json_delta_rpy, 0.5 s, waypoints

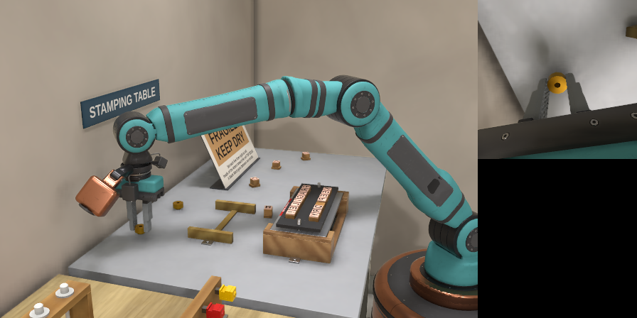R 961 342 34, 0 1 -100, -95 30 0, 26. Camera 715 1428 527, 1 -96 -29, -100 -1 -1

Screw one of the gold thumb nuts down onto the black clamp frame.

{"arm": {"position": {"x": -106.0, "y": 22.3, "z": 99.1}, "rotation": {"roll": -0.2, "pitch": -0.2, "yaw": 43.0}, "grip": 0.17}}
